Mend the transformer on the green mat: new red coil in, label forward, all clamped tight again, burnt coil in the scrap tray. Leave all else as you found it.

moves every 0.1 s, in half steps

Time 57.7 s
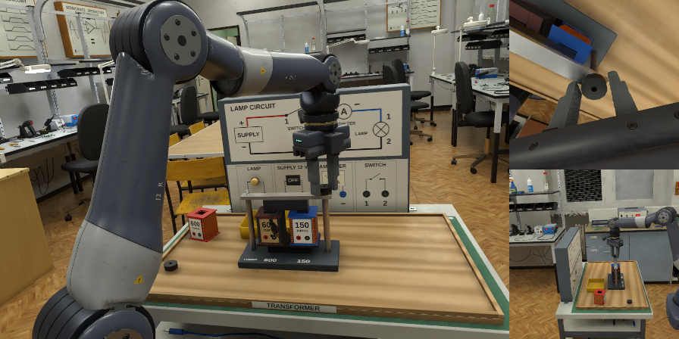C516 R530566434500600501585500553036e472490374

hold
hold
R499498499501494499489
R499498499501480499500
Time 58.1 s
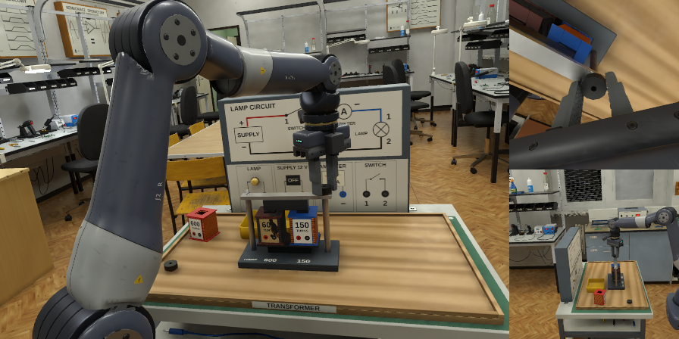C516 R530566434500600501583499556029e472490374

R499498499500444500500
R500498500500408500500
R499498499500390500500
R499498499500388500500
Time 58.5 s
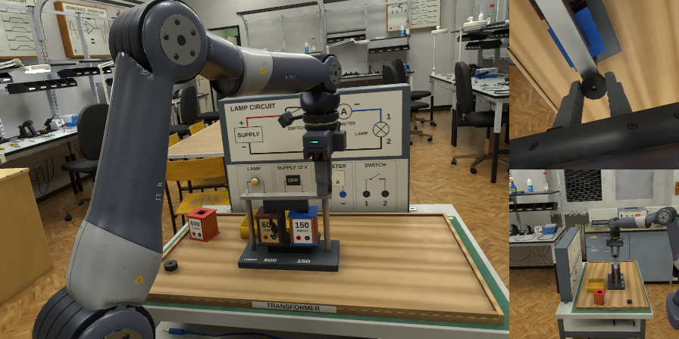C516 R530566434500600501529499596029e472490374

R499498499500388500500
R499498499500388500500
R499498499499386499500
R499498499499386499500
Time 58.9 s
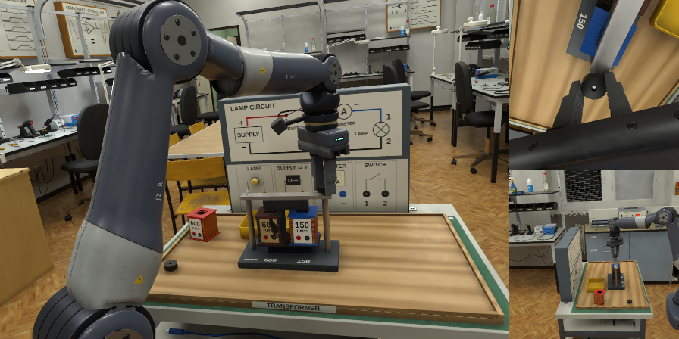C516 R530566434500600501448499585029e472490374

R499498499500388500500
R499498499500388500500
R499498499500388500500
R499498499500386500500
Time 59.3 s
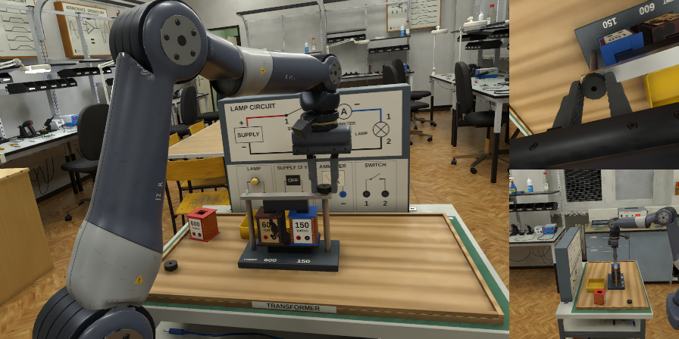C516 R530566434500600501402500518029e472490374

R500498497500386500500
R500498497500386500500
R500498497500388500500
R500498497500388500500
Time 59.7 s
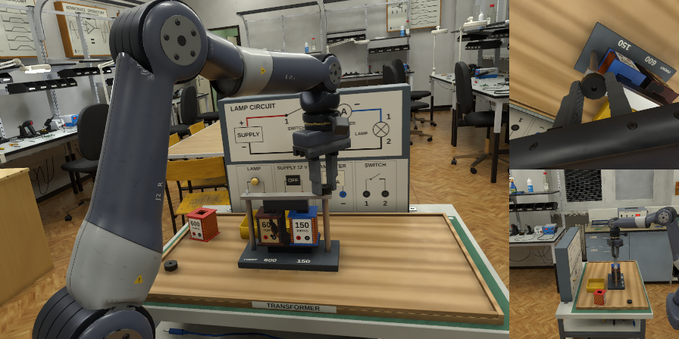C516 R530566434500600501421500438029e472490374

R500498497501386499500
R500498497501386499500
R501498499500386500500
R501498499500386500500
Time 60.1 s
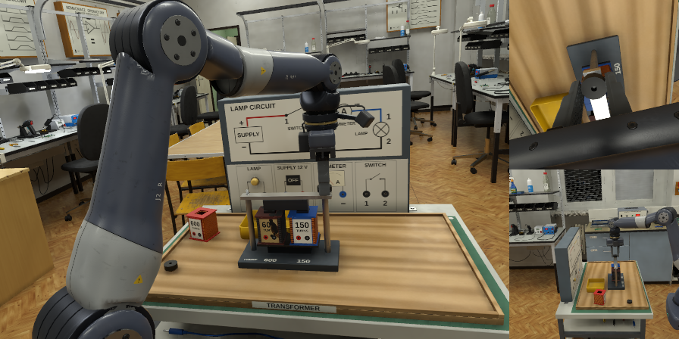C516 R530566434499600501495501400029e472490374

R501498499501388499500
R501498499501394499500
R500498500501434499500
hold
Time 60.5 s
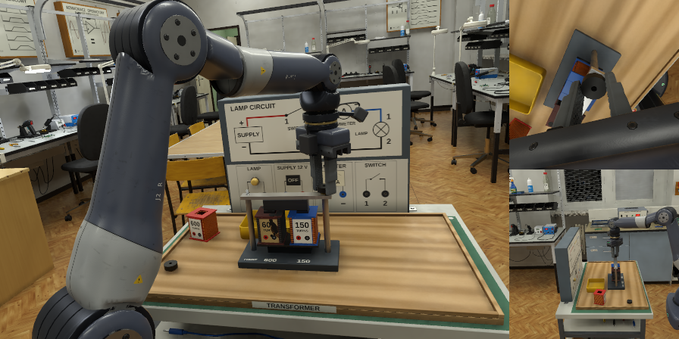C516 R530566434500600501553501415029e472490374

hold
hold
R501498499500506500510
R501498499500518500507
R501498499500554500500
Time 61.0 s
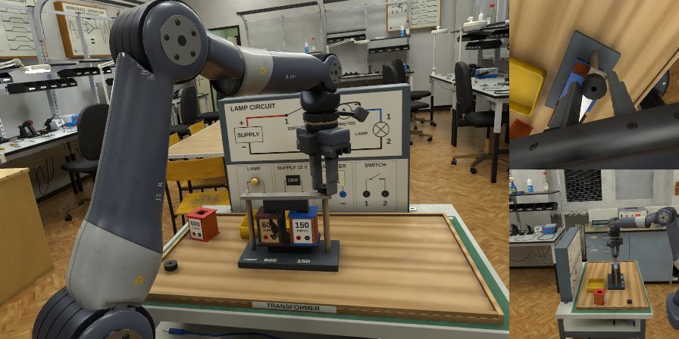C516 R530566434500600501548501412036e472490374

R499500499500592500500
R499500499500608500500
R499498499500610500500
R499498499500612500500
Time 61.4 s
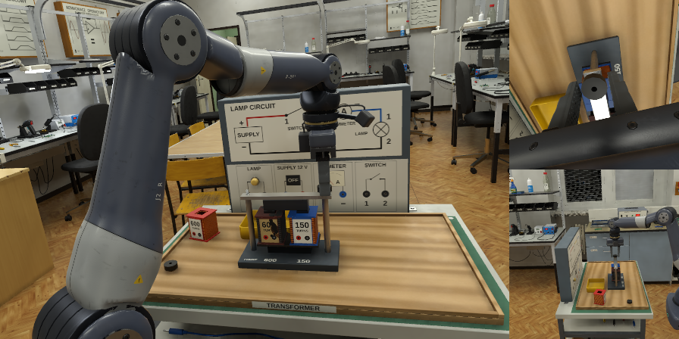C516 R530566434500600501475501403036e472490374

R499500499500612500500
R499500499500612500500
R500498500500612500500
R500498500500612500500
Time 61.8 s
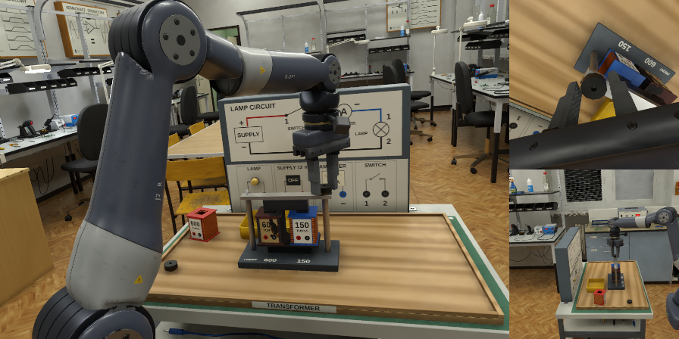C516 R530566434500600501411501454036e472490374

R500500497500612500500
R500500497501612501500
R499498499501612501500
R499498499500612500500
